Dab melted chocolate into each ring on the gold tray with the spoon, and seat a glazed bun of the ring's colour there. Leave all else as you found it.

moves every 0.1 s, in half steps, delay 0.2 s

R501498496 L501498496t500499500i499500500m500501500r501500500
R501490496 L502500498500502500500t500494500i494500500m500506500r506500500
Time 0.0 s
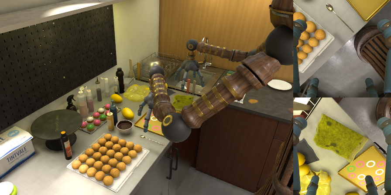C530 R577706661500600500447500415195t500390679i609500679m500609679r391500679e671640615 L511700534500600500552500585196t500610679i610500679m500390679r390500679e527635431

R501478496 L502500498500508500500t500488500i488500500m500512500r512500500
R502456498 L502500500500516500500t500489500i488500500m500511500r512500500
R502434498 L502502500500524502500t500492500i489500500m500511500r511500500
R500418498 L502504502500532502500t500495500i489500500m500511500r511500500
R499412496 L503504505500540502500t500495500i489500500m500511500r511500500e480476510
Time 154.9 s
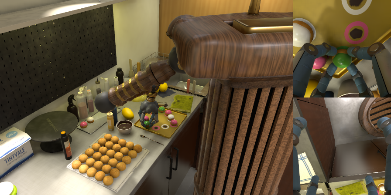C530 R675698600500600500400500491195t500390679i609500679m500609679r391500679e757637536 L499748591487599495579507439042t500530678i530501678m500469678r470500678e447658512

L498500498
hold
L498498500
hold
hold
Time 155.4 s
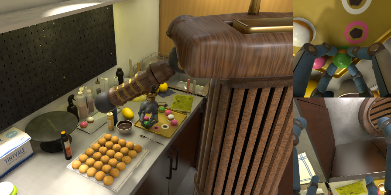C530 R675698600500600500400500491195t500390679i609500679m500609679r391500679e757637536 L499748590487599495579507439042t500530678i530501678m500469678r470500678e447658512

Lt500498500i498500499m500502500r501500500
L501498496t500499500i499500500m500501500r501500500
Lt500501500i501500500m500499500r499500500
L498498498t500502500i502500500m500498500r498500500
Lt500503500i502500500m500498500r497500500
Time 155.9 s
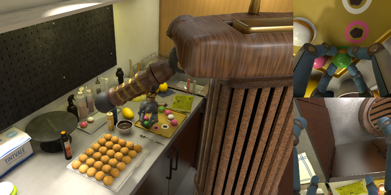C530 R675698600500600500400500491195t500390679i609500679m500609679r391500679e757637536 L499748590487599495579507439042t500530679i531501679m500469678r470500678e447658512

L500494500t500503500i503500500m500497500r497500500
L500486498t500507500i507500500m500493500r493500500
L500474498
L498452498t500505500i505500500r495500500
L492430498r497500500
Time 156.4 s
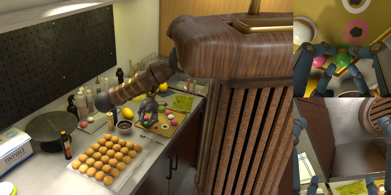C530 R675698600500600500400500491195t500390679i609500679m500609679r391500679e757637536 L499746590487599495579507439054t500537679i536501678m500464678r464500678e446657511

L471412502500496502500m500499500r498500500e477462502
L448406504500490502500r499500500e470452496
L428408504500486502500r499500500
L415414505500484502500r500500501
L409416508500482502500
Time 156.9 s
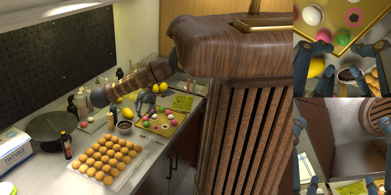C530 R675698600500600500400500491195t500390679i609500679m500609679r391500679e757637536 L491724591487599495582508443060t500540679i540501679m500460678r460500678e440647509

L407418506500482502500e475450483
L407422506502482502500e477448483
L403428507501482504500e479452483
L397442506501480504500e483460484
L389458502501478504500e483458482
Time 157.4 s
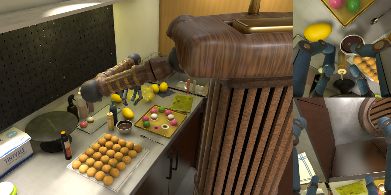C530 R675698600500600500400500491195t500390679i609500679m500609679r391500679e757637536 L465701593486599493590510457061t500540679i540501679m500460678r460500679e433634502

L384482499501478504500e481440484
L382506497501478504500e486454487
L387530495501480504500e496488489
L393550493501480504500e504514493
L402566490503482505500e507524497
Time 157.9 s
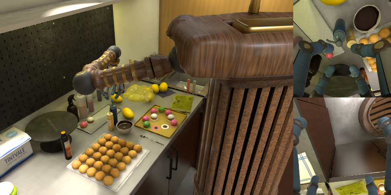C530 R675698600500600500400500491195t500390679i609500679m500609679r391500679e757637536 L433696594485598490597512477061t500540679i540501679m500460678r460500679e429623497

L410576490503484505500e510532502
L422572492503486505500e512538511
L432566492503488505500e514542511
L442560492501488504500
L446554493501488504500
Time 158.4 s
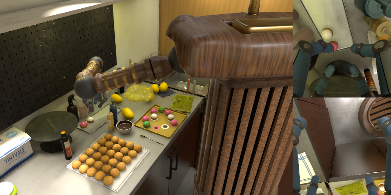C530 R675698600500600500400500491195t500390679i609500679m500609679r391500679e757637536 L407715592485598489599515493061t500540679i540501679m500460678r460500679e432632497

L454550495501490504500
L462548494501492504500
L472548496
L480544498502498502500
L488538498502498502500e507514514
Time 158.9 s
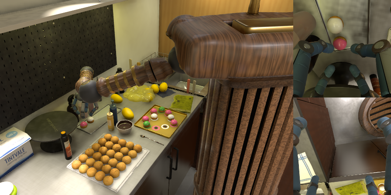C530 R675698600500600500400500491195t500390679i609500679m500609679r391500679e757637536 L393730590484598487599516503061t500540679i540501679m500460678r460500679e435638502

L496534497e506510511
L498526500
L502518498
L502508498
L502502498
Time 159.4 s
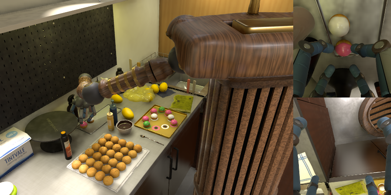C530 R675698600500600500400500491195t500390679i609500679m500609679r391500679e757637536 L390739590483598487598517504061t500540679i540501679m500460678r460500679e437642505

hold
hold
hold
hold
hold
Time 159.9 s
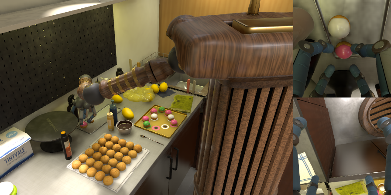C530 R675698600500600500400500491195t500390679i609500679m500609679r391500679e757637536 L390740590483598488598517504061t500540679i540501679m500460678r460500679e437642505

L505496497
hold
hold
hold
L500504498
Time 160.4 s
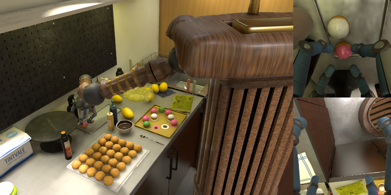C530 R675698600500600500400500491195t500390679i609500679m500609679r391500679e757637536 L391740590483598488598518504061t500540679i540501679m500460678r460500679e437642504

L503512496
L503522496
L503530496
L503526496
L502514498
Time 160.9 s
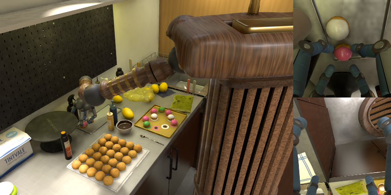C530 R675698600500600500400500491195t500390679i609500679m500609679r391500679e757637536 L391744590483598488598517504061t500540679i540501679m500460678r460500679e438645506

L502504498
L502500498
hold
hold
Lt500498500i498499500m500502500r503500499
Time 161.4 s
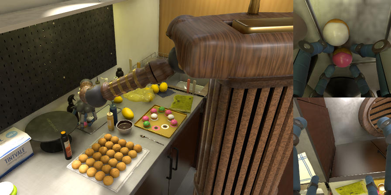C530 R675698600500600500400500491195t500390679i609500679m500609679r391500679e757637536 L391748590483598488598517504061t500540679i540501679m500460678r460500679e439646506

Lt500492500i492499500m500507500r509500499
Lt500489500i489500500m500511500r512500500
Lt500489500i488500500m500511500r511500500
Lt500499499i498500499m500502499r502500499
Lt500498498i495500497m500505497r504500497
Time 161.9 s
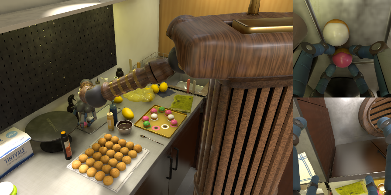C530 R675698600500600500400500491195t500390679i609500679m500609679r391500679e757637536 L391748590483598488598517504044t500531679i532500679m500468679r469500679e439646506

hold
Lm500504498
hold
hold
L502486498m500503499
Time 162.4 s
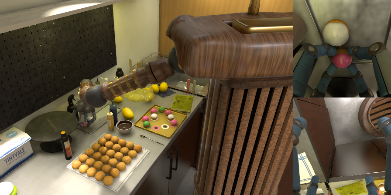C530 R675698600500600500400500491195t500390679i609500679m500609679r391500679e757637536 L391748590483598488598517504043t500531678i531500678m500469678r470500678e439646506

L502470498e493484496
L502448498e486472491
L505426497500498500500e482466486
L520404500500496500500e481462482
L536392503500496500500e481460482
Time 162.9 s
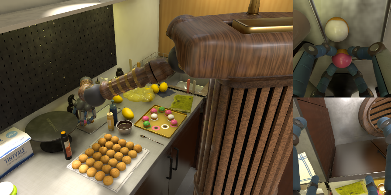C530 R675698600500600500400500491195t500390679i609500679m500609679r391500679e757637536 L391740590483598488598518505042t500531678i531500678m500469678r470500678e436640503

L552390504500494498500r503500499e485464485
L562392506500492498500e485464493
L568396508498492500500e488464500
L574400507498492498500e489468506
L589416504498490498500e493478505
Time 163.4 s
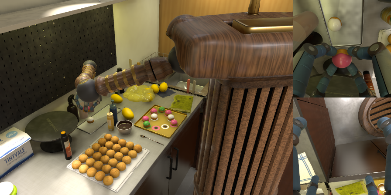C530 R675698600500600500400500491195t500390679i609500679m500609679r391500679e757637536 L403711591483598488598518510042t500531678i530500678m500469678r470500678e432630497

L604436501498490498500i497500499e492472511
L616462499498490498500e488456518
L621488496498490500500e489456524
L624512492498488498500e499490526
L622528492498488498500e502502531
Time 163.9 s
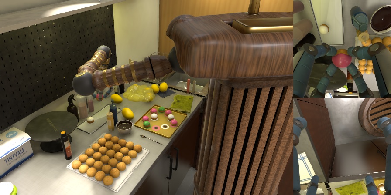C530 R675698600500600500400500491195t500390679i609500679m500609679r391500679e757637536 L430694592484598486597518518042t500531678i530500678m500469678r470500678e429620499

L618540491500490498500e505506538
L615546488500492498500e509522536
L613552486498492498500e515544536
L611556488498492498500e523558539
L611558488500492498500e527560540
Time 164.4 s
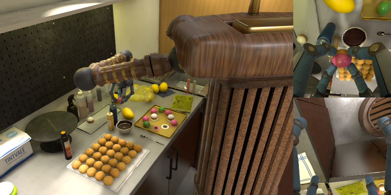C530 R675698600500600500400500491195t500390679i609500679m500609679r391500679e757637536 L463704590485598485594519527042t500531678i530500678m500469678r470500678e431626507

L609558487500492498500e529560538
L608556489500492498500e534562542
L608556489500492498500e538562544
L607560487500492500500e542564543
L600564488500492500500e545564540
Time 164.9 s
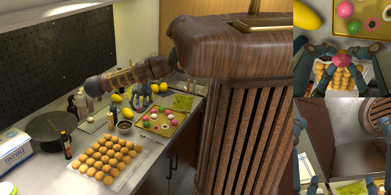C530 R675698600500600500400500491195t500390679i609500679m500609679r391500679e757637536 L493720587487598483592518535042t500531678i530500678m500469678r470500678e439642519

L575574491e542558525
L546582493502498498500e535550509
L519572496502498498500e528544491
L503554496e521534486
L498536498
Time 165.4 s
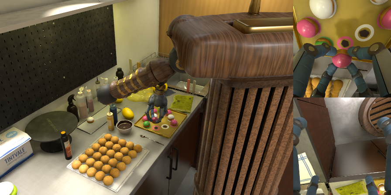C530 R675698600500600500400500491195t500390679i609500679m500609679r391500679e757637536 L514740585488598482590518540042t500531678i530500678m500469678r470500678e450658524

L498520498
L500508498i496501498
hold
hold
Li497500499
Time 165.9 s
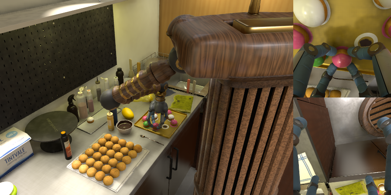C530 R675698600500600500400500491195t500390679i609500679m500609679r391500679e757637536 L514748585488598483590518540042t500531678i530500678m500469678r470500678e452661522

hold
L498500498
hold
L496502497
hold
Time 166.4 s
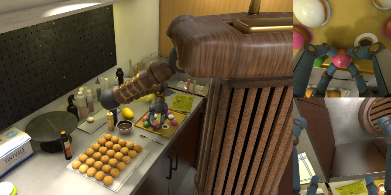C530 R675698600500600500400500491195t500390679i609500679m500609679r391500679e757637536 L514748585489598483590518540042t500531678i530500678m500469678r470500678e452661522

hold
Lt500497499
hold
Lt500499499i498500499m500502499r501500499
L498496498t500501500i499500500m500501500r501500500
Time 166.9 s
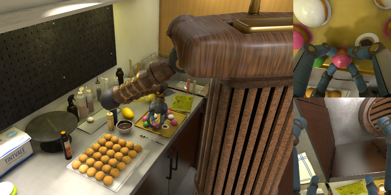C530 R675698600500600500400500491195t500390679i609500679m500609679r391500679e757637536 L514748585489598483590518540041t500530678i530500678m500469678r470500678e452661522

Li501500500m500499500r499500500
Lt500502500i502500500m500498500r498500500
Lt500502500i503500500m500497500r497500500
L500498498t500503500i503500500m500497500r497500500
L500492498t500506500i507500500m500494500r493500500
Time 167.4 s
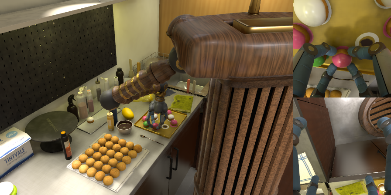C530 R675698600500600500400500491195t500390679i609500679m500609679r391500679e757637536 L514748585489598483590518540045t500532678i532500678m500468678r468500678e452660522

L500480498t500506501m500494501r494500501
L498462500t500505501i505500501m500495501r495500501
L494438499e486478507
L475420501e475464503
L444414507502502500500i501500500r499500500e464452489
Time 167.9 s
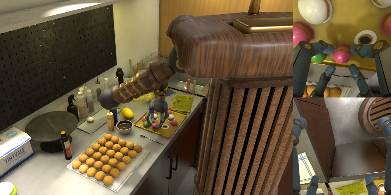C530 R675698600500600500400500491195t500390679i609500679m500609679r391500679e757637536 L514741585489598483590517540059t500539679i539500679m500461679r461500679e450658522

L416418512504504501500e457442473
L397426514505506503500e454438464
L389434514505504503500m500499500e457438461
L391436515506504501500e462438458
L391436517506504501500e468440459
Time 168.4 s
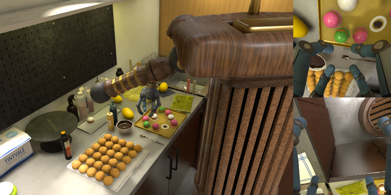C530 R675698600500600500400500491195t500390679i609500679m500609679r391500679e757637536 L494720588487598487591517537060t500540679i540500679m500461679r460500679e438642513

L391438517505506503500e473442464
L391438515505506503500e477446465
L389442516507504504500e479448463
L384450517509504504500e483454464
L383456515509506504500e488462467
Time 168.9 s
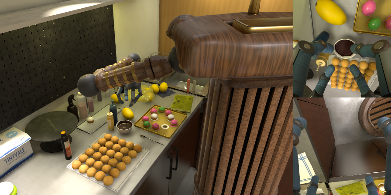C530 R675698600500600500400500491195t500390679i609500679m500609679r391500679e757637536 L463702593485599494593516534061t500540679i540500679m500460679r460500679e430626501

L380470517507508504500e491470472
L378490518509506504500e496484479
L382518517509506504500e500500482
L393548515509506504500e504516491
L410570512507506504500e509532498
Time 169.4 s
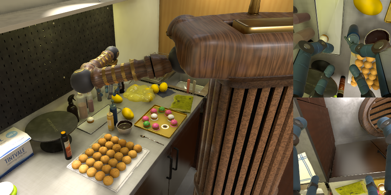C530 R675698600500600500400500491195t500390679i609500679m500609679r391500679e757637536 L429695599483598502594516530061t500540679i540500679m500460679r460500679e428620494

L433582509507504504500e512542502
L450584506507504506500e512542502
L460578504507504506500e513542507
L467572503505504503500e513538509
L471566504505504503500e512534511
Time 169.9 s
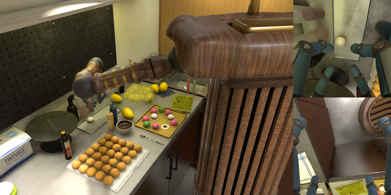C530 R675698600500600500400500491195t500390679i609500679m500609679r391500679e757637536 L407715602481598509595516526061t500540679i540500679m500460679r460500679e431629494

L479562504e512530511
L485556501e512528513
L492550500502500500500e512528513
L496542499e510522510
L500534500
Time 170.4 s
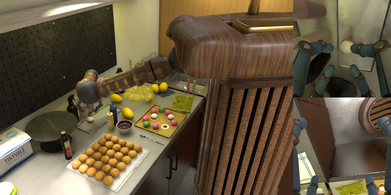C530 R675698600500600500400500491195t500390679i609500679m500609679r391500679e757637536 L399733603480597512596517524061t500540679i540500679m500460679r460500679e434637497

L500526498502502502500
L502516498
L502506498
hold
hold
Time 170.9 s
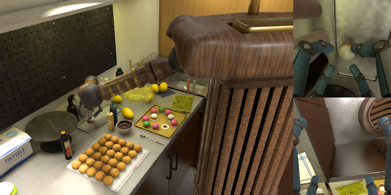C530 R675698600500600500400500491195t500390679i609500679m500609679r391500679e757637536 L398740604480597513596517524061t500540679i540500679m500460679r460500679e436641498

hold
hold
L502496498
L505496497
hold
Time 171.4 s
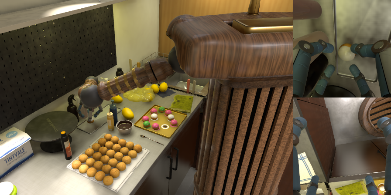C530 R675698600500600500400500491195t500390679i609500679m500609679r391500679e757637536 L398741604480597513596517524061t500540679i540500679m500460679r460500679e436641498

L502496498
hold
hold
L504504499
L505512497
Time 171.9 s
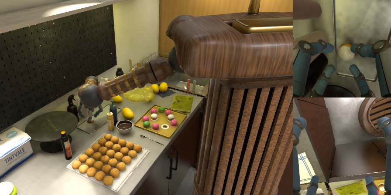C530 R675698600500600500400500491195t500390679i609500679m500609679r391500679e757637536 L399740604480597513596517524061t500540679i540500679m500460679r460500679e436640497

L505524497
L505530497
L505524497e504510511
L502514498e502502509
L500506498
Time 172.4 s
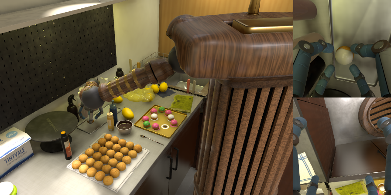C530 R675698600500600500400500491195t500390679i609500679m500609679r391500679e757637536 L400746603480597513596517524061t500540679i540500679m500460679r460500679e437644499

hold
hold
hold
Lt500498500i497500500m500503500r503500500
Lt500492500i492500500m500508500r508500500
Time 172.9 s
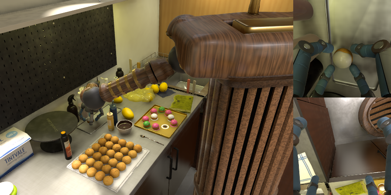C530 R675698600500600500400500491195t500390679i609500679m500609679r391500679e757637536 L400748603480597513596517524061t500540679i540500679m500460679r460500679e437644499

Lt500488500i488500500m500512500r512500500
Lt500488500i488500500m500512500r512500500
Lt500498499i495500498m500504498r504500498
Lt500498497i496500496m500506496r505500496
Li496500496
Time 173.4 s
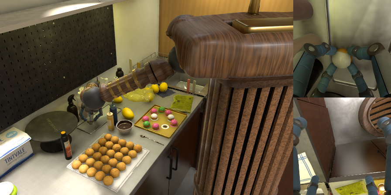C530 R675698600500600500400500491195t500390679i609500679m500609679r391500679e757637536 L400748603480597513596517524043t500530680i531500680m500468680r469500680e437644499

Li496499498m500505498r505499498
Lt500497499
hold
Li497500499
L500494498
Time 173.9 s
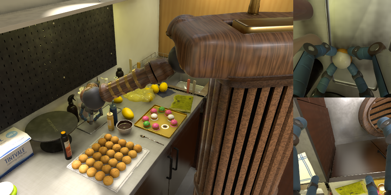C530 R675698600500600500400500491195t500390679i609500679m500609679r391500679e757637536 L400748603480597513596517524043t500531678i530500678m500469678r469500678e437644499

L500484498
L502470498
L504446499
L509424504e483464494
L527408520500504500500e479454504
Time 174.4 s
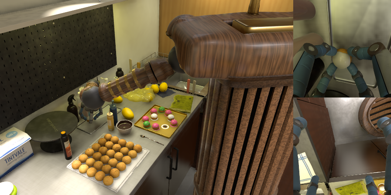C530 R675698600500600500400500491195t500390679i609500679m500609679r391500679e757637536 L400743603480597513596517524042t500530678i530500678m500469678r469500678e436641497

L548402536500510500500e480454516
L566404548500514500500r504500498e484456529
L574410556498514498500e488458538
L581418555498516498500e492466549
L587422552500516500500e495470546
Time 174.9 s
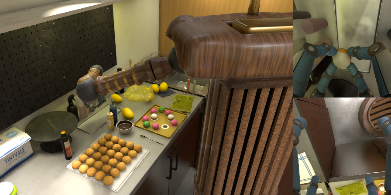C530 R675698600500600500400500491195t500390679i609500679m500609679r391500679e757637536 L411718612480597515597517516042t500530678i530500678m500469678r470500678e431629501

L598436538500516500500e496474538
L612452521500518498500e499482535
L620474502500520498500e502496521
L623492486500520500500e504508513
L622510474500520500500e505516507
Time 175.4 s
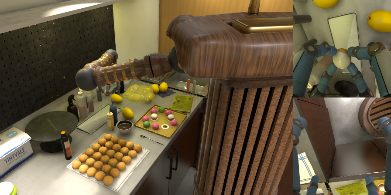C530 R675698600500600500400500491195t500390679i609500679m500609679r391500679e757637536 L438701623483597518599517500042t500530678i530501678m500469678r470501678e430623509

L617522465500520498500e507522504
L615532458498520498500e510528502
L611538453498518498500e512534502
L610542449500516498500e514536503
L606544448500516500500e515538507
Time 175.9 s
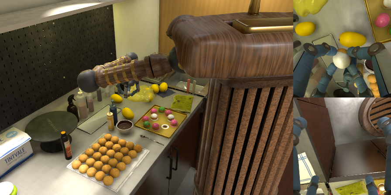C530 R675698600500600500400500491195t500390679i609500679m500609679r391500679e757637536 L472707615487597520597517481042t500530678i530501678m500469678r470501678e432630509

L606544448498516500500r503500499e518542514
L606544448498516498500e519542516
L606544448500516498500e523542519
L605544446500516500500m499504498e526546524
L605546446500516500500e531548529
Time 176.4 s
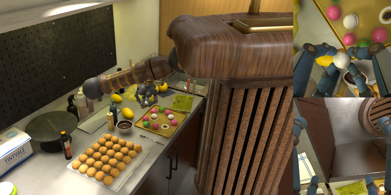C530 R675698600500600500400500491195t500390679i609500679m500609679r391500679e757637536 L502719601490597522593517467041t500530678i530501678m500469678r470501678e437641512

L602550449498514498500e534550531
L579566461498512498500e534548523
L552580474500508500500e531546510
L526572485e522534502
L506556493e513520496
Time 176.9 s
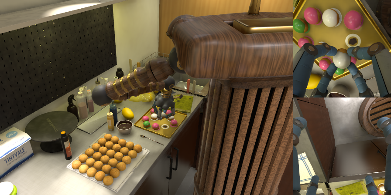C530 R675698600500600500400500491195t500390679i609500679m500609679r391500679e757637536 L528735589493597523588517455041t500530678i530501678m499469678r470501678e446655518

L498538498
L496524497
L498510498
hold
Lm500504498
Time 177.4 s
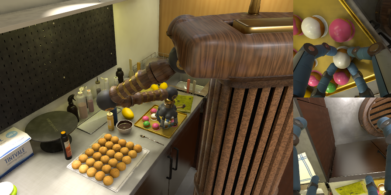C530 R675698600500600500400500491195t500390679i609500679m500609679r391500679e757637536 L530748588493597523587517454041t500530678i530501678m499469678r470501678e449658517

hold
hold
Lm500504499
L498500500
L496500499
